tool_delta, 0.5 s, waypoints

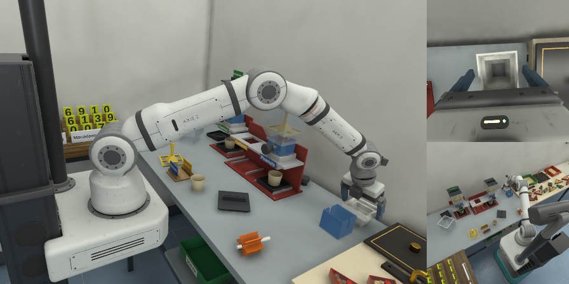R 531 522 802, 31 93 21, 56 0 -83, 109. Base. Camera 585, 3 38 93, 100 -7 0

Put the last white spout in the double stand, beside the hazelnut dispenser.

R500500500500499499445 B500500500
